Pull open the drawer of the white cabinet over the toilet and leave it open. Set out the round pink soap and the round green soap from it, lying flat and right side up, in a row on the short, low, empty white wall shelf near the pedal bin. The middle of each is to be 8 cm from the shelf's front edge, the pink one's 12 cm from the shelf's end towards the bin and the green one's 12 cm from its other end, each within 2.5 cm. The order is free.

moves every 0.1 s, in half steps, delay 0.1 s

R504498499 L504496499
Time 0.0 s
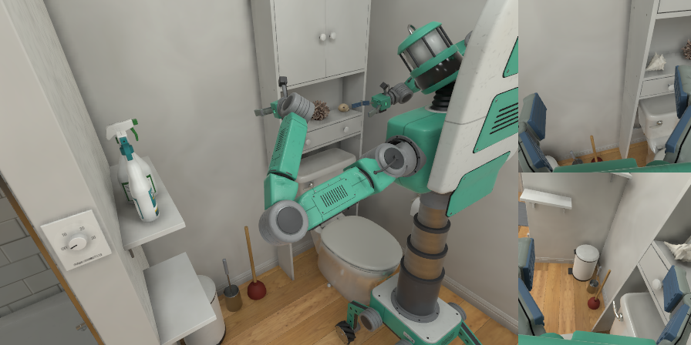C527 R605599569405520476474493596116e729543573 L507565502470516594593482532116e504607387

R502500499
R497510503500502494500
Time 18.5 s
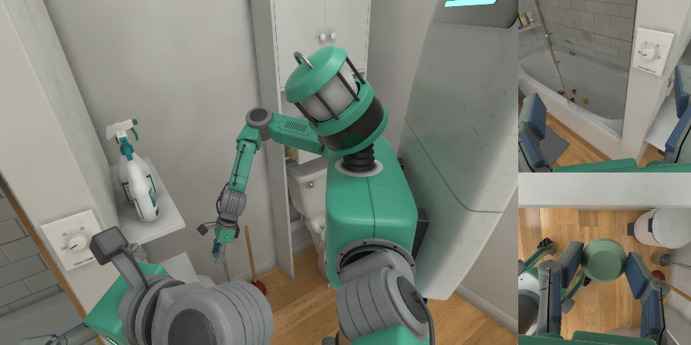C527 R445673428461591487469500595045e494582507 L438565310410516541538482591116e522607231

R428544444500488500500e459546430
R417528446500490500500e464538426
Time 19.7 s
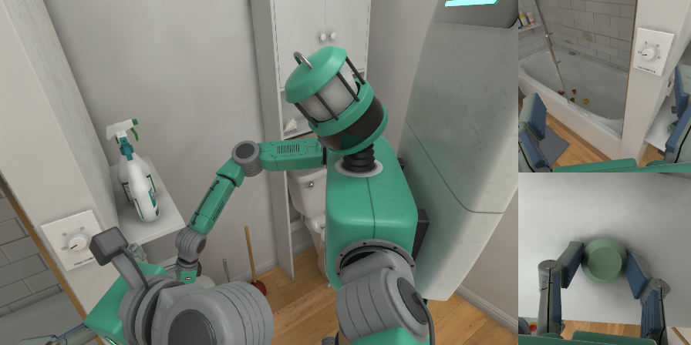C527 R415691407466593484457500590045e481603476 L438565310410516541538482591116e522607231

R503498501500500500520
hold
hold
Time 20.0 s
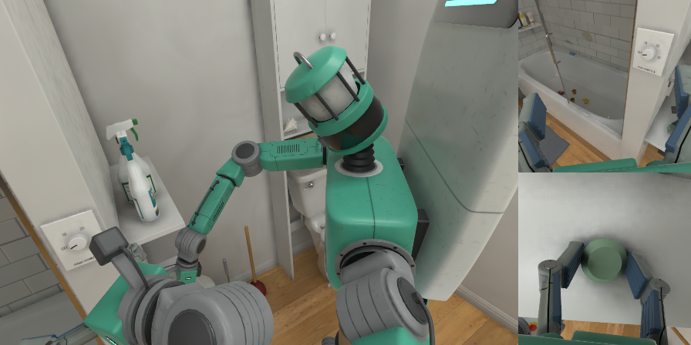C527 R415691407466593484457500590045e481603476 L438565310410516541538482591116e522607231

hold
hold
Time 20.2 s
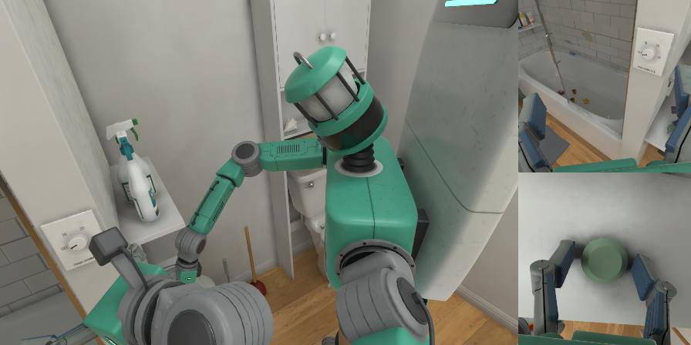C527 R415691407466593484457500590065e481603476 L438565310410516541538482591116e522607231

hold
R511486507499500503500
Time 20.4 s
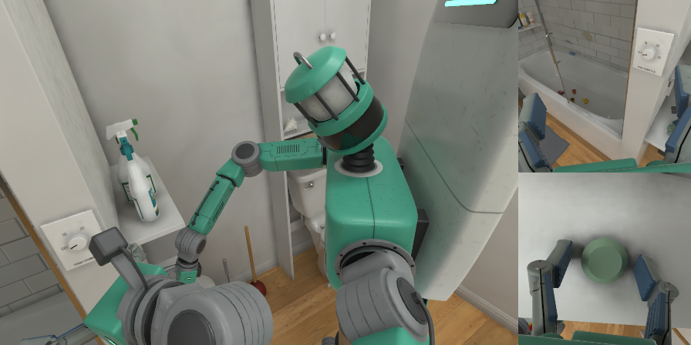C527 R415691407466593484457500590065e481603476 L438565310410516541538482591116e522607231

R526472514
R547460527498502505500
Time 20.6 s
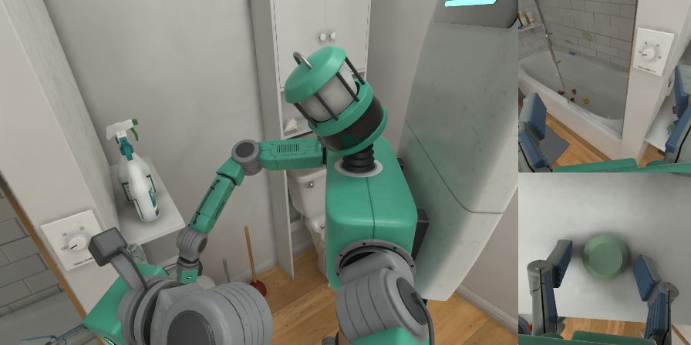C527 R416689408466592484457500590065e481602477 L438565310410516541538482591116e522607231

R571456540498504505500e517456562
R584460554497506503500e526456576
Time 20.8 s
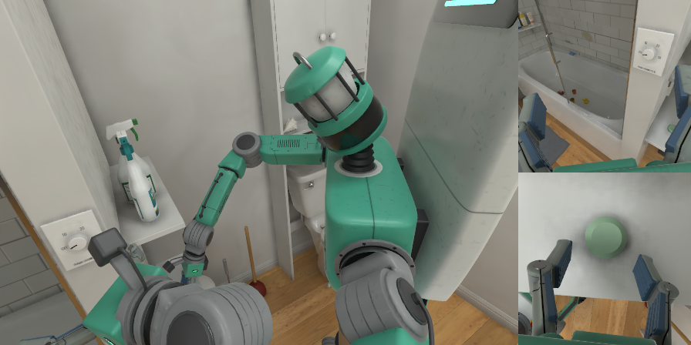C527 R422685411463592483458500591065e482597482 L438565309410516541538482590116e522607231

R591468560498508501500e529464572
R591472564500512500500e533470571
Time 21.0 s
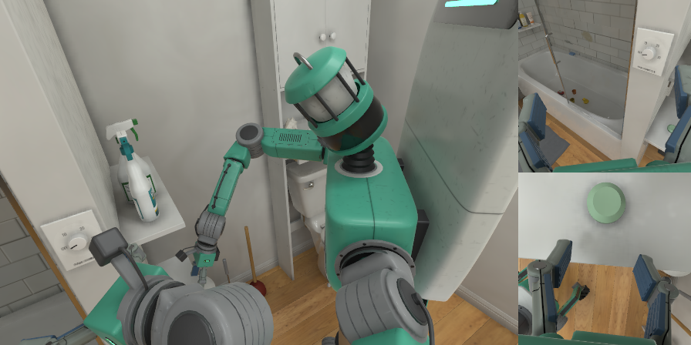C527 R431681417462591483460500592065e485592491 L438565310410516541539482590116e522607231

R588472567500514500500e537474569
R583470573500516500500e543472569
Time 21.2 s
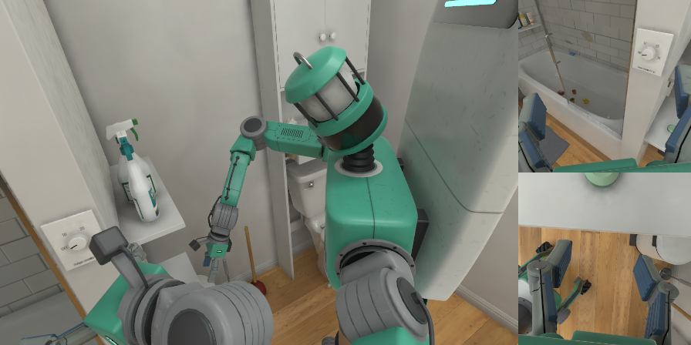C527 R440678424461591485465500594065e489588499 L438565310410516541539482591116e522607231

R575468579499518498500e550474569
R566464584501522497500e554476569
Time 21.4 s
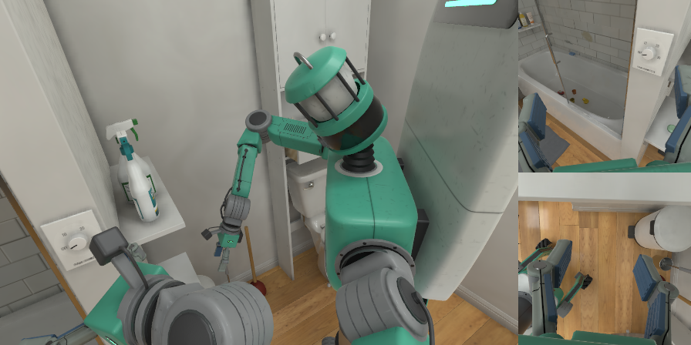C527 R449675432459590487470501595065e494585507 L438565310410516541539482591116e522607231

R558462591501526497500e560476569
R553460595500528496500e569474568
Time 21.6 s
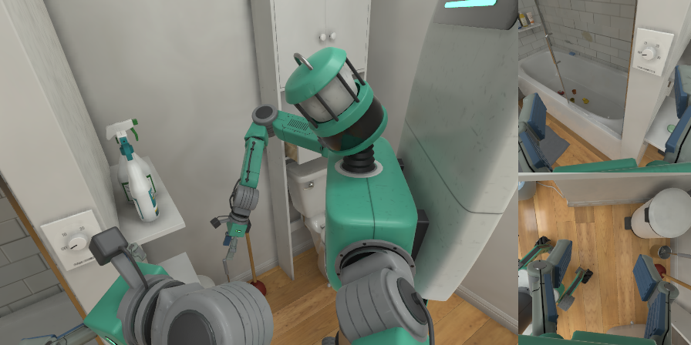C527 R456671441459591490478501598065e500582516 L438565310410516541539482591116e522607231

R549460595500530496500e574474566
R547458596500532496500e578478560
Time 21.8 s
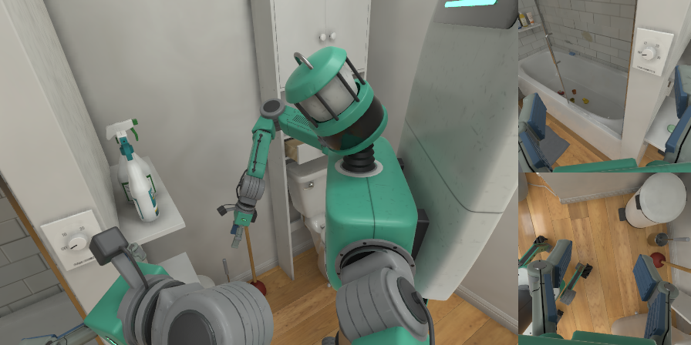C527 R461667451459591494489501599065e508580524 L438565310410516541539482591116e522607231

R546458598500532496500e587480561
R548458597500532496500e592488557
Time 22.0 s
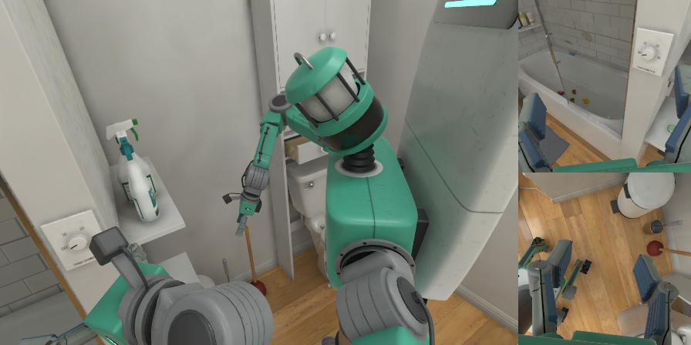C527 R466663461460592498501502600065e517578531 L438565310410516541539482590116e522607231

R548458597501532497500e596494551
R548458597501532497500e604500548
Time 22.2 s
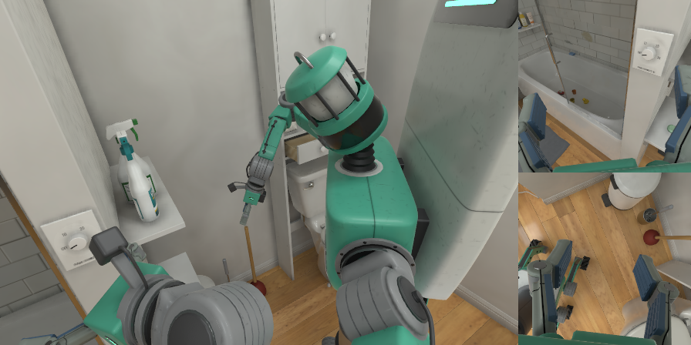C527 R471658472461592503512502599065e527576537 L438565310410516541539482590116e522607231

R546458598500532496500e605508541
R546458598500532496500e604518533
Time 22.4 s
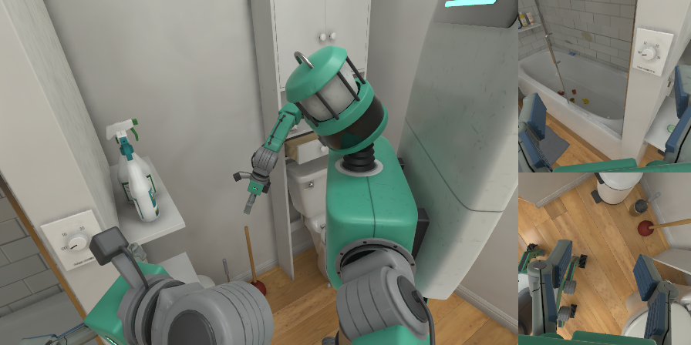C527 R476653485462592508526502596065e545577545 L438565310410516541539482590116e522607231

R548458597500532496500e608528530
R549458597500532496500e605538522
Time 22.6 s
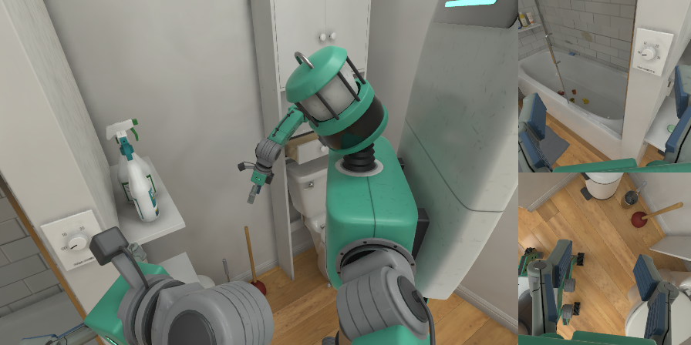C527 R480650492464593511535502594065e551578547 L438565310410516541539482590116e522607231

R549458597500532496500e598550516
R550460599500530496500e595554509
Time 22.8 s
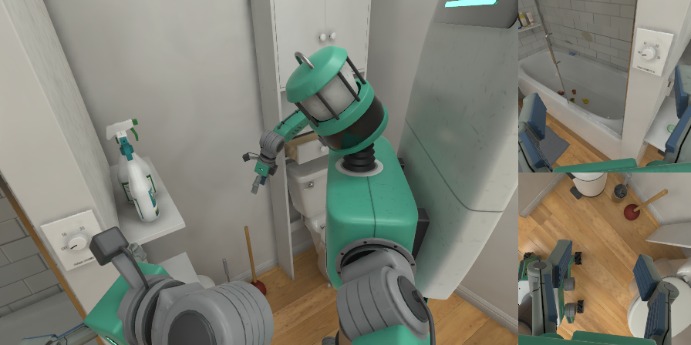C527 R485645502466593514545503589065e563583550 L438565310410516541539482590116e522607231

R550462599501528497500e586560502
R554462597503526497500
